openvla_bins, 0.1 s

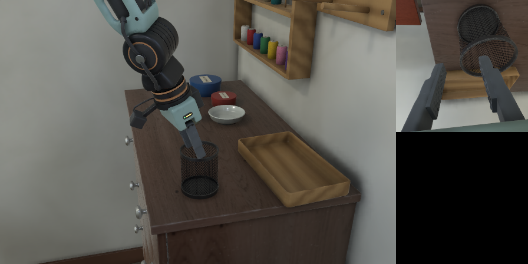R -4 38 782, 32 78 54, -45 -38 81, 40. Camera 487, -1 -90 -43

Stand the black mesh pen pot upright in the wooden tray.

132 135 133 128 127 129 127
